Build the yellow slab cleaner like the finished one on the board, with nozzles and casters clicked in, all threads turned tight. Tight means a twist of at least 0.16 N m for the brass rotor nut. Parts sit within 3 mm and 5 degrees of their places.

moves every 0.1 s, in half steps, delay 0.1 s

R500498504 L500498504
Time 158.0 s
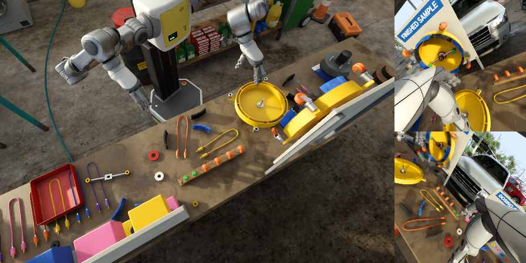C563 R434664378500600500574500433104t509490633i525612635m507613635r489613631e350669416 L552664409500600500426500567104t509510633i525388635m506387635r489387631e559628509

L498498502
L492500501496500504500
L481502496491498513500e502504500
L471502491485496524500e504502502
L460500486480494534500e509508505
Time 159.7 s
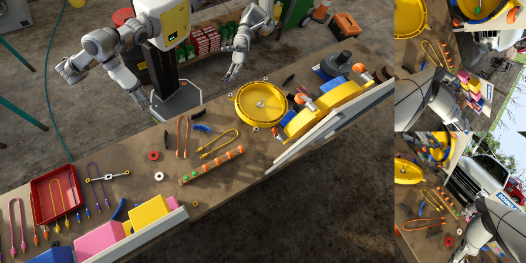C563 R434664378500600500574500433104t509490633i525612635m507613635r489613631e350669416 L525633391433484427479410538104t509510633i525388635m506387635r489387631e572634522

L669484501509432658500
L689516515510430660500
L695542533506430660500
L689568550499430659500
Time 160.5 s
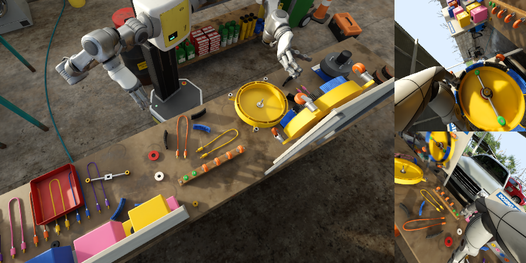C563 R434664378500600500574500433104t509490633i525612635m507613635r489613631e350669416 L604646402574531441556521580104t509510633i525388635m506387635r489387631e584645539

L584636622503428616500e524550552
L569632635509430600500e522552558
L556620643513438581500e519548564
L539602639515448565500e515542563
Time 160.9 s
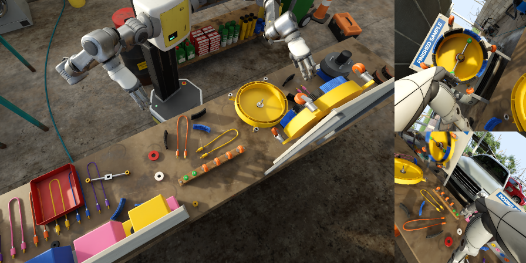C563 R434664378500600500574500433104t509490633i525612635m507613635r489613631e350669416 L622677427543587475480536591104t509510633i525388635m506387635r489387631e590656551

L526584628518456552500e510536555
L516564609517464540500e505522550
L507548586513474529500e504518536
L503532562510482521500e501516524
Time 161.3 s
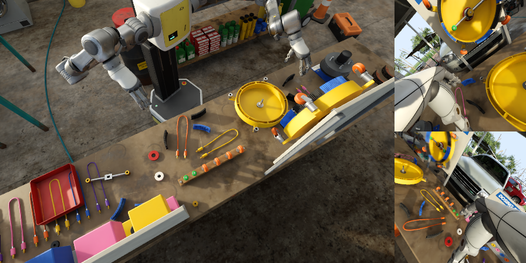C563 R434664378500600500574500433104t509490633i525612635m507613635r489613631e350670416 L627697454510599494441511580104t509510633i525388635m506387635r489387631e593663565

L502516540507488513500e502510514
L500508520e500508502
Le500494498
hold
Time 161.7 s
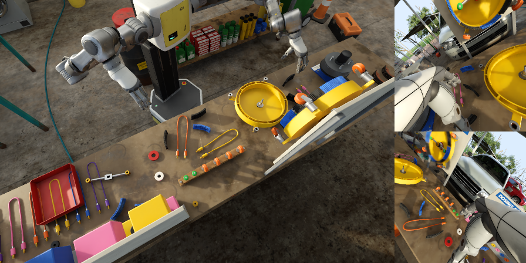C563 R434664378500600500574500433104t509490633i525612635m507613635r489613631e350669416 L627701463500600499433500574104t509510633i525388635m506387635r489387631e593665569

hold
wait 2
L500498504
L499496506
hold
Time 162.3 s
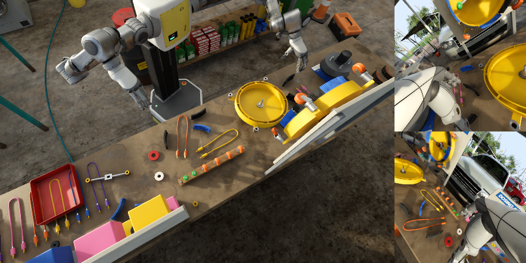C563 R434664378500600500574500433104t509490633i525612635m507613635r489613631e350669416 L627701463500600500433500575104t509510633i525388635m506387635r489387631e593665569

hold
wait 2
Rr500495501
Rr499471498 L500498502
Ri501500500r499437474
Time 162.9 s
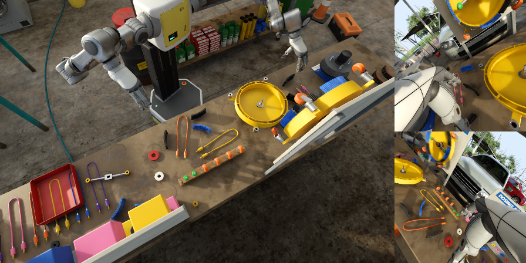C563 R434664378500600500574500433104t509490633i525612635m507613635r489612632e350669416 L627701463500600500433500575104t509510633i525388635m506387635r489387631e593664570

Rr500439447
Rr506466449
Rr503493468
Rr500501489
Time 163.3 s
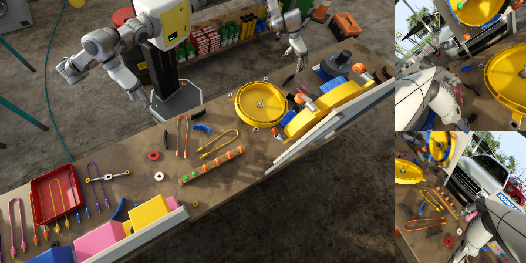C563 R434664378500600500574500433104t509490633i526612635m507613635r490543584e350669416 L627701463500600500433500575104t509510633i525388635m506387635r489387631e593664569

Rr500500494
hold
Lr500505501
Lr499529498
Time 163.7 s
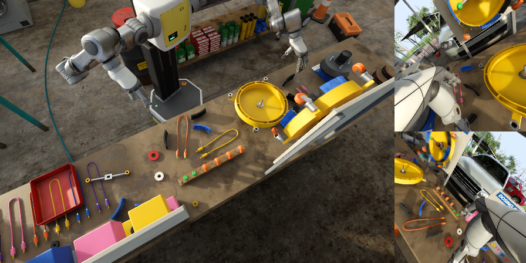C563 R434664378500600500574500433104t509490633i526612635m507613635r490544572e350669416 L627701463500600500433500575104t509510633i525388635m506387635r489387631e593664569

Li501500500r499563474
Lr501561447
Lr505533448
Lr502506470
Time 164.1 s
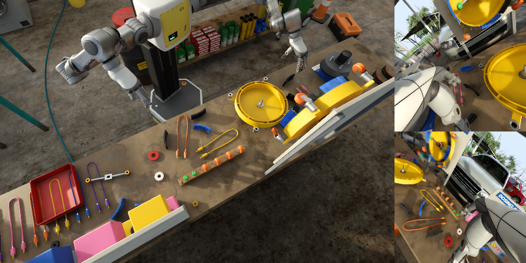C563 R434664378500600500574500433104t509490633i526612635m507613635r490543571e350669416 L627701463500600500433500575104t509510633i526388635m506387635r488449605e593664569

Lr500501491
Lr500501495
R500498496t501505501i500497501m500497500 L503498506t501495501i500503501m500503500
R502498482t501508501i500493501m500494500 L513494513t501492501i500507501m500506500
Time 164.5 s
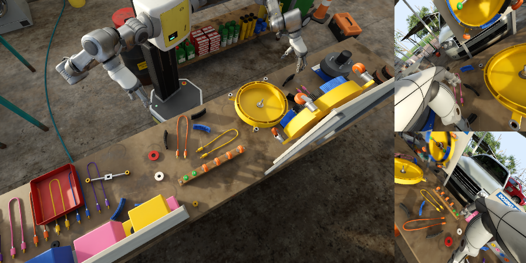C563 R434664378500600500574500433104t509490633i526612635m507613635r490543571e350669416 L627701463500600500433500575104t509510633i526388635m506387635r490457574e593664569

R504508465t502510500i500490500m500491500 L527498523t502490500i500510500m500509500r500500499
R506532447500502500500t502510500i500490499m500490500 L542518534t502490500i500510500m500510500
R507558435t502510500i500491499m500489500 L551542541t502490500i500509499m500511500
R506578431498504500500t502510500i500491500m500489500 L553562542t502490500i500509500m500511500
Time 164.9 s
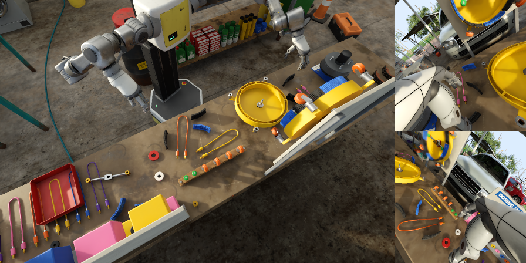C563 R435667370500600501574501433085t511501634i526601635m506603635r490543571e351668416 L632702467500600500433500575085t511499634i526399636m506397635r489457572e593665572

R505592435t501505500i500494500m500494500 L549572539t502490500i500510500m500511500
R504600443t501504500i500495500m500495500 L538576532t502489500i500510500m500511500
R503604451498502498500t500501500i500499500m500499500 L527572525t502490500i500511500m500511500
R503606457498504498500t500506500i500497500m500497500r499500499 L518562516t502491500i500511500m500511500
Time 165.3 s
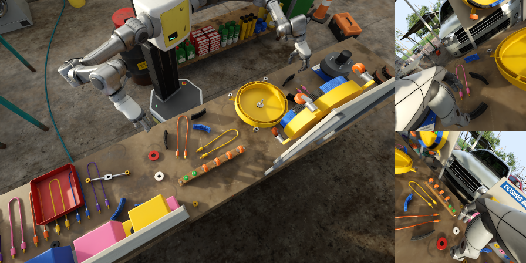C563 R436686356499600501573501431067t512510634i526592635m506593635r490543571e350673416 L643717474500600500433500575059t513486634i526411636m506411635r489457572e593672576

R502608464t500501500i500499500r499500500 L511550511t501491500i500511500m500511500
R502610468498504498500t500503500i500497500e504542502 L505536508t501491500i500505500m500505500
R503610473t500499500i500499500r500500501 L501524506t500498500i500505500m500505500
R502606480498502500500t500499500i500500501 L500508502t500498500i500503500m500503500
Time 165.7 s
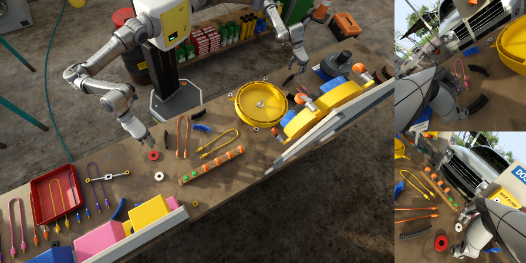C563 R437710347500600501571501430061t512513634i526590635m506591635r489543571e351682416 L646729477500600500433500575035t514475634i526424636m506424635r489457572e592678577

R500596484498502500500i500501500 Li500502500m500501500
R501580490 Lt500494499i500503499m500503499r500500498
R502562496 Lt500499500i500501500m500501500r500500499
R500542498498502500500 Lt500499500i500502500
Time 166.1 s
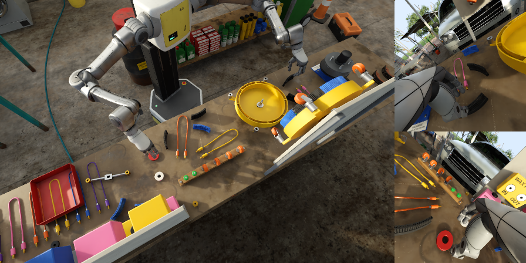C563 R437730342500600501570501429062t512512634i526590635m506590635r489543571e352691417 L646730477500600500433500575030t515472634i526427635m506426635r489457571e592679577

R500526500 Lt500495499i499503499m500503499r500500499
R500510502 Lt500500501i500499500m501500500r500500501
Li500498500
Lt499503501m500498501
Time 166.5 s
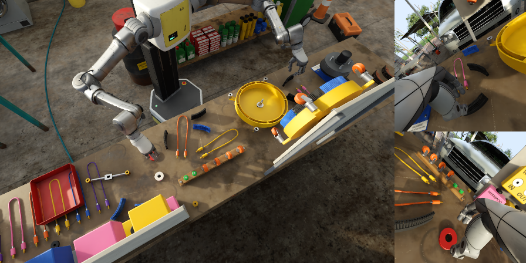C563 R437737341500600500570500428062t512512634i526590635m506590635r489543571e353695418 L646730477500600500433500575023t515469634i525429635m507429635r489457570e592679577

R500498504
R500502504 L498504504
R500512504 L498512502
R498524504500500498500 L498526502
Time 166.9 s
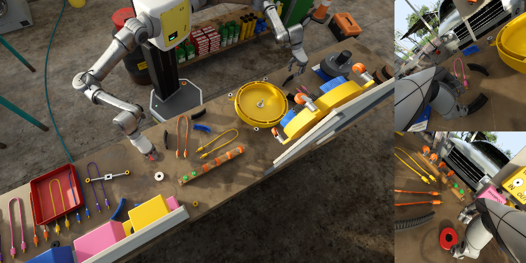C563 R437738342500600500570500428062t512512634i526590635m506590635r489543571e353696418 L646730477500600500433500575028t515471635i525427635m507427635r489457571e592679577

R498538502 L500540502
R498544502 L500546502498498500500e497520494
R500540504 L498542502
R500532504 L498534504
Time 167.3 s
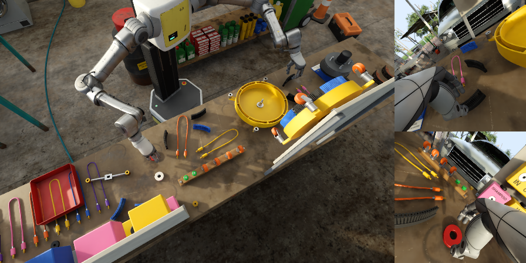C563 R437745342500600500570500428062t512512634i526590635m506590635r489543571e354700419 L646738477500600500433500574028t515472635i525427635m507427635r489457571e592682577

R498522502 L498522502
R498512502 L500512502500500500500
hold
hold
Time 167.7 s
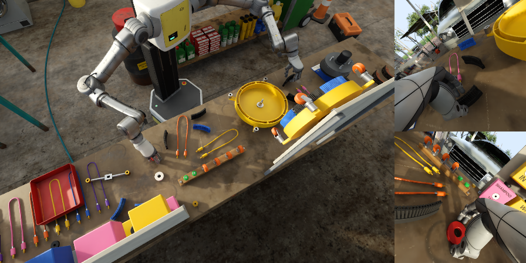C563 R437750342501600500570499428062t512512634i526590635m507590635r489543571e354703420 L646743477500600500433500574028t515472635i525427635m507427635r489457571e591685577

hold
Rt500499500m501500500
Rt500501500i500499500m501499500
Rt501505500i500495500m500496500
R498504504m500495500
Ri500495500
